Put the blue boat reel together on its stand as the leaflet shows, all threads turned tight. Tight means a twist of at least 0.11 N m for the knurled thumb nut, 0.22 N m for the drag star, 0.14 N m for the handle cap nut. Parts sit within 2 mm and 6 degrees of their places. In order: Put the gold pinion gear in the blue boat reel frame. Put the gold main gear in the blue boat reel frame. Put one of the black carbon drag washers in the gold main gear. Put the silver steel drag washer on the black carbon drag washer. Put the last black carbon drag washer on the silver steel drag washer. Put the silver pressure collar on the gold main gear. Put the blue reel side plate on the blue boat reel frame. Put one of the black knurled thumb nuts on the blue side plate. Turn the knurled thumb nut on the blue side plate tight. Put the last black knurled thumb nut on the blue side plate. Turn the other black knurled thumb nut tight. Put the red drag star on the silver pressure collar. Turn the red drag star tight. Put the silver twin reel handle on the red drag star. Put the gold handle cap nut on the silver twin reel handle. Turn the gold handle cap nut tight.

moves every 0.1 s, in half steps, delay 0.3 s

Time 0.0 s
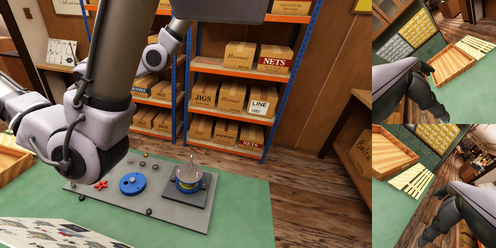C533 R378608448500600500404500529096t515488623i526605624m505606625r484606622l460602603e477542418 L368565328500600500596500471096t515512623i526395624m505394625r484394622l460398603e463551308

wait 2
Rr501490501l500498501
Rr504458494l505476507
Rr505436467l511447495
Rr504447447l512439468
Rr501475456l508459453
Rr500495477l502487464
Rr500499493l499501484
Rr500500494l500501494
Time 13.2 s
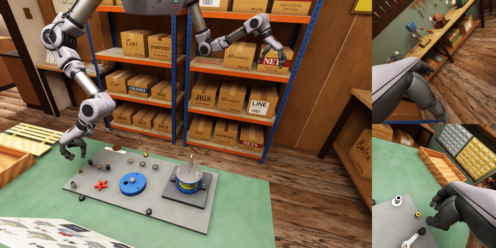C533 R396632389500600500402500481024t515527625i522567625m505566625r489540567l473537560e379536445 L618565508500600500417500556096t515512623i526395624m505394625r484394622l460398603e536557554

hold
hold
hold
R500490496
R503484490500498500500
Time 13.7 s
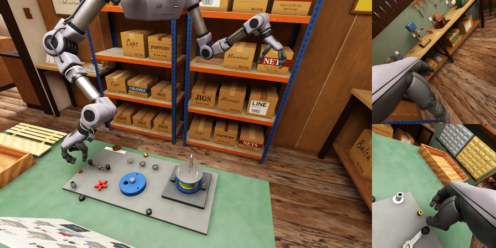C533 R396637389500600500402500481024t515527625i522567625m505566625r489540567l473537560e379540445 L618565508500600500417500556096t515512623i526395624m505394625r484394622l460398603e538560554

R505502480500496500500
R507524474500494500500
R507530480
R503524490500498500500
R500514498
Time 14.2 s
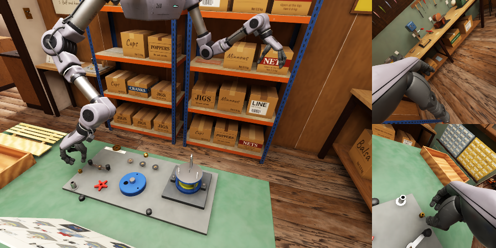C533 R396636386500600500402500479024t515527625i522567625m505566625r489540567l473537560e379540443 L618565508500600500417500556096t515512623i526395624m505394625r484394622l460398603e538560554

hold
hold
R498510502
R498522502
R498526502
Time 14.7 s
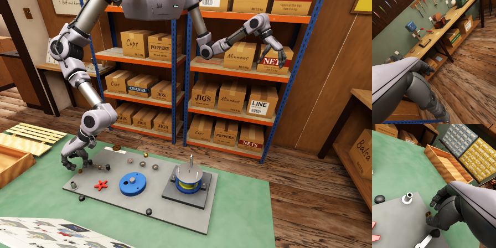C533 R397641384500600500403500477024t515527625i522567625m505566625r489540567l473537560e384544444 L618565508500600500417500556096t515512623i526395624m505394625r484394622l460398603e538560554

R500522502
R500516500
R502510500
hold
hold
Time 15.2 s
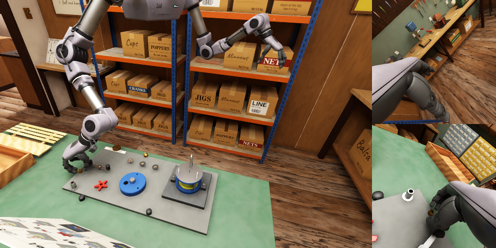C533 R397646384500600500403500477024t515527625i522567625m505566625r489540567l473537560e387548445 L618565508500600500417500556096t515512623i526395624m505394625r484394622l460398603e538560554

R498500500t500503500m500498500
Rt500506500i500496500m500495500
hold
Rt500505500i500496500m500495500
Rt500505500i500496500m500495500
Rt500505500i500496500m500495500
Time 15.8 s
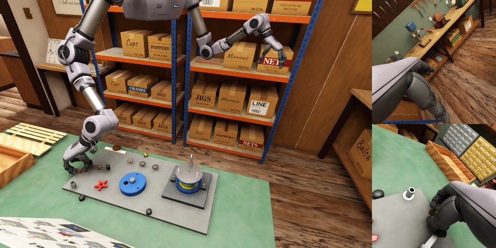C533 R397647384500600500403500477021t515530625i522566625m505565625r489540567l473537560e388549446 L618565508500600500417500556096t515512623i526395624m505394625r484394622l460398603e538560554

Rt500505500i500496500m500495500
Rt500502500i500496500m500495500
Rt500500499i500496500m500500499
Rt500503499i500499500m500498499
Rt500510497i500499499m500496498r500500499l500500499
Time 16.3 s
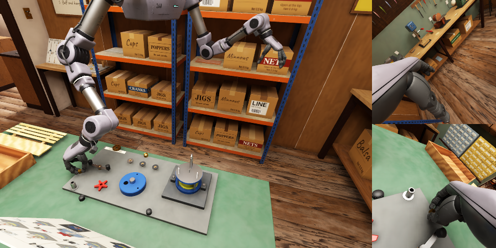C533 R397647384500600500403500477007t515536625i522560625m505558626r489540567l473537560e388549446 L618565508500600500417500556096t515512623i526395624m505394625r484394622l460398603e538560554

Rt501515496i500497499m500494498r500500497l500500497
Rt501513496i500496498
Rt501511497i500495498m500493497r500500497
Rt501509497r500500497l500500498
Rr500500497l500500498
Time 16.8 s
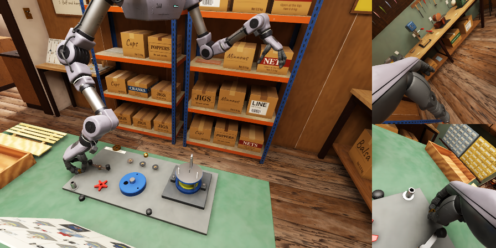C533 R397647384500600500403500477005t515537625i521559625m505557626r489540566l473537559e388549446 L618565508500600500417500556096t515512623i526395624m505394625r484394622l460398603e538560554

hold
R500496500500498502500t500510497m500494497r500500497l500500498
R502474500500494502500
R504448500500488500500r500501497l500501498
R518424495500468500500t501512496l500501498
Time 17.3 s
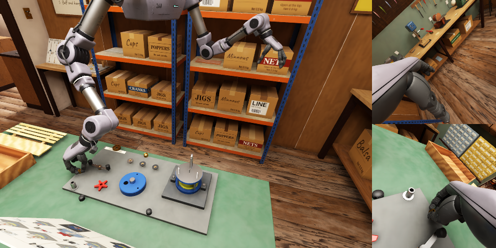C533 R397647384500600500403500477004t516538625i521558625m505556626r489540561l473537555e388549446 L618565508500600500417500556096t515512623i526395624m505394625r484394622l460398603e538560554

R540414492500446500500t501513495i500495498m500493497r500501498
R565418492500436500500t501514495i500494498r500501498l500501499
R579430490502432500500t501515495m500492496l500501499
R593440489502430500500t501514495r500501499
R597450487500434500500i499493498l500501499
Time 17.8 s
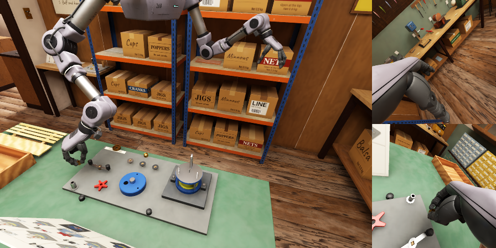C533 R401632383499600500411499455004t515538625i521558625m505556626r488541557l473538552e377538444 L618565508500600500417500556096t515512623i526395624m505394625r484394622l460398603e538560554

R601458486500434498500r500501500l500501499
R601466486500434498500
R603470486500434500500
R605474486500436500500
R609478486500436498500
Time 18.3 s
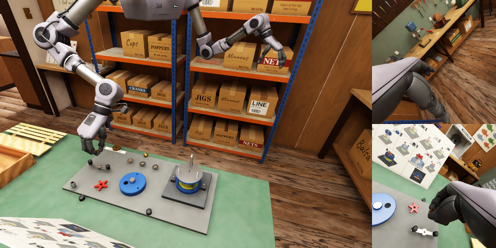C533 R426616380499600500455499411004t515539624i521558625m505556625r488542556l472540551e374534443 L618565508500600500417500556096t515512623i526395624m505394625r484394622l460398603e538560554

R607482486500436498500
R609484486500436500500
R609488484498434500500
R609492484500434498500
R609496486500432498500
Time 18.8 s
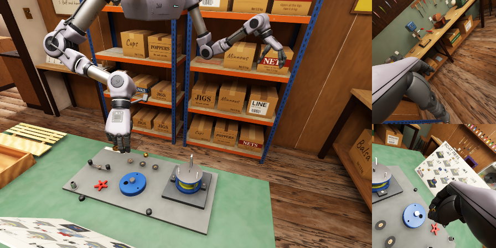C533 R454609377498600499515500401003t515539624i521558625m505556625r488543556l472540550e382542442 L618565508500600500417500556096t515512623i526395624m505394625r484394622l460398603e538560554

R607502486500430498500
R605508486500428500500
R603514484500424500500
R601524486502420498500
R579540488502424498500
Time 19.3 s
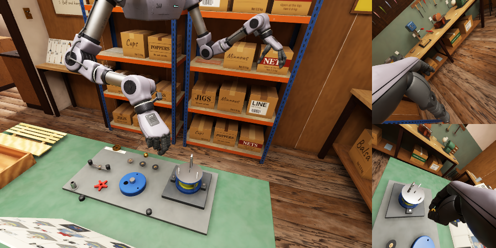C533 R484607373499600498571499430003t515539624i521558625m505556625r488543556l472540550e400554438 L618565508500600500417500556096t515512623i526395624m505394625r484394622l460398603e538560554

R546554493500436498500
R520556499500460498500
R506542500
R500524502
Rt500509497i500495498m500494497
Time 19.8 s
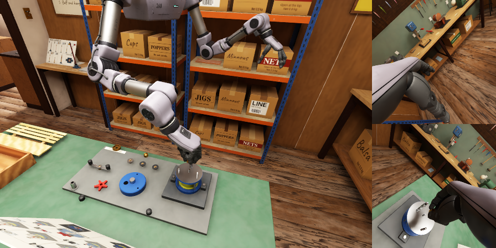C533 R506616370501600497600499491003t515539624i521558625m505556625r488543556l472540550e424559427 L618565508500600500417500556096t515512623i526395624m505394625r484394622l460398603e538560554

hold
hold
R498502500
R496502498502500500500
R496504498
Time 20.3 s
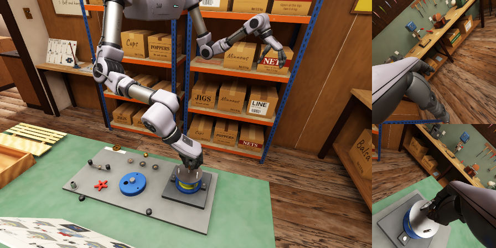C533 R507622370502600497600498497004t515538625i521558625m505556625r488543556l472540550e428559427 L618565508500600500417500556096t515512623i526395624m505394625r484394622l460398603e538560554

R496504498502502498500
R498512500
R498518500500500500500
R502520500
R500520500
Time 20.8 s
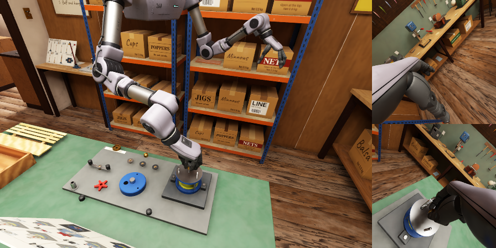C533 R507622370502600498600498497004t515538625i521558625m505556625r488543556l472540550e427559427 L618565508500600500417500556096t515512623i526395624m505394625r484394622l460398603e538560554

hold
hold
hold
Rt500505499i500498500m500497499
Rt500499500i500499500m500499500
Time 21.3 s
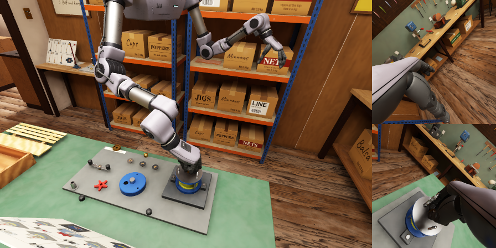C533 R507627370502600499600498497004t515538625i521558625m505556625r488543556l472540550e429559427 L618565508500600500417500556096t515512623i526395624m505394625r484394622l460398603e538560554

Ri500501500m500501500
hold
Rt500499500i500501500m500501500
Ri500501500m500501500
Rt500496500i500504500m500503500
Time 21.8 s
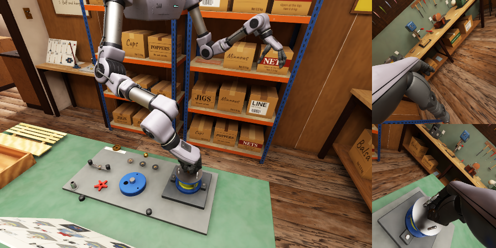C533 R507627370502600499600498497007t515536625i521559625m505557626r488543556l472540550e429559427 L618565508500600500417500556096t515512623i526395624m505394625r484394622l460398603e538560554

Rt500497499m500504499
Rt500498500
Rt500498500i500501500m500501500r500499503l500499503
Rt500499500i500499500r500499505l500499504
Ri500498500r500499505l500499504
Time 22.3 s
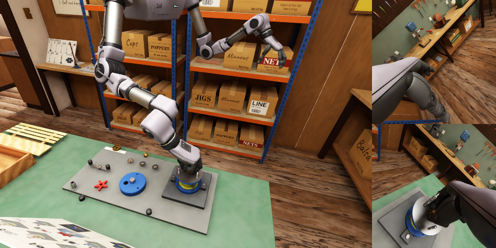C533 R507627370502600499600498497011t515534625i522562625m505560626r488543556l472540550e429559427 L618565508500600500417500556096t515512623i526395624m505394625r484394622l460398603e538560554

R500488500r500499505l500499505
R500464500r500499505l500499504
R500438500500498500500t500496500i500503500m500504500r500499504l500499504
R500416500500494500500t500492500i501507500m500507500r500499503
R481414511502478500500t500489500i501510500m500510500
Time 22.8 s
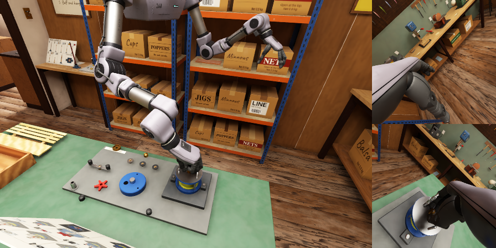C533 R507626370502600499600498496014t515532624i522562625m505561625r488542561l473539555e429559427 L618565508500600500417500556096t515512623i526395624m505394625r484394622l460398603e538560554

R452434529502454500500t500489500i501511500m500511500
R427462544502442502500t500491500i501509500m500510500
R417482551502444502500t500494500m500506500
R413494553502448500500
R413504555504452500500
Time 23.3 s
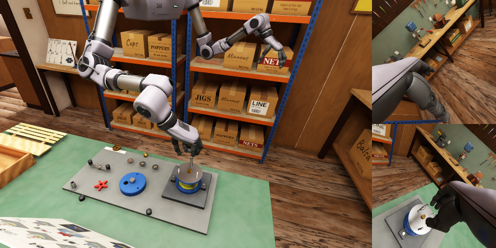C533 R502607373502600499599498515034t515522624i523571625m505571625r489540566l473538559e416552420 L618565508500600500417500556096t515512623i526395624m505394625r484394622l460398603e538560554

R415510553504454500500
R413514553502454500500
R413518551502456502500
R413522553502458502500
R415524553502458500500
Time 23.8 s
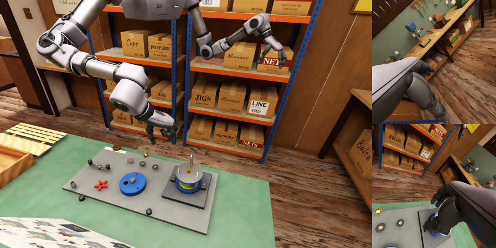C533 R479605387501600500581499559046t515517624i523577625m505577626r489540566l473538559e394535412 L618565508500600500417500556096t515512623i526395624m505394625r484394622l460398603e538560554

R415528553502458500500
R417530549500458502500
R417534551500458502500
R419538550502458502500
R421542548502458502500
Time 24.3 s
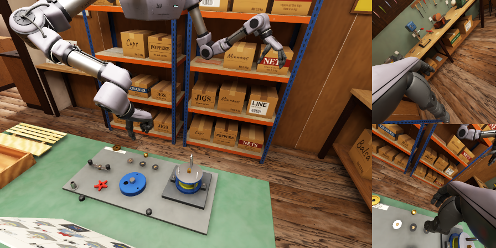C533 R455611401501600500551499586046t515516624i523577625m505577626r489540566l473538559e384521410 L618565508500600500417500556096t515512623i526395624m505394625r484394622l460398603e538560554

R425546546500456500500
R427554546500454502500
R436564540498456502500
R452568531498460502500
R467562522500466502500
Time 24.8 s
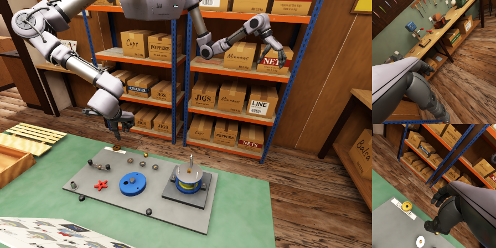C533 R433622414501600500513499599046t515516624i523577625m505577626r489540566l473538559e378524420 L618565508500600500417500556096t515512623i526395624m505394625r484394622l460398603e538560554

R485550511500476502500
R496532502498488502500
R500512500
hold
hold
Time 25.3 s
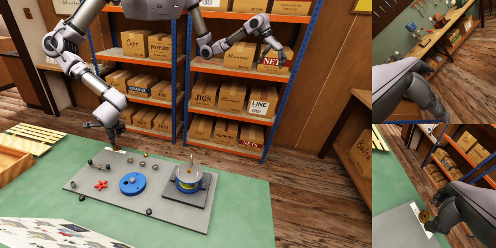C533 R422637422500600501481499598046t515516624i523577625m505577626r489540566l473538559e382542441 L618565508500600500417500556096t515512623i526395624m505394625r484394622l460398603e538560554

R500500500500500500500
R500508500
R500520500
R502530502
R502530500
